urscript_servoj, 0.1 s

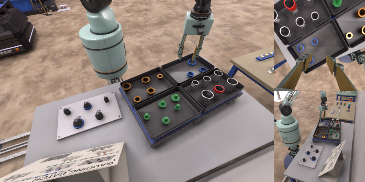R joints 43 37 130 16 15 62, 458 -368 174, 3 7 -100, -86 52 2, 66. Torso joints 223. Base. Camera -26 -916 666, 16 62 -77, 94 -33 -7
servoj([0.7530, 0.6503, 2.2750, 0.2832, 0.2566, 1.0858])
rq_move(160)
set_torso([0.223])
set_base([0.000, 0.000, 0.0000])

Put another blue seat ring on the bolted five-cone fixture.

servoj([0.7090, 0.6724, 2.2284, 0.3803, 0.2735, 1.0701])
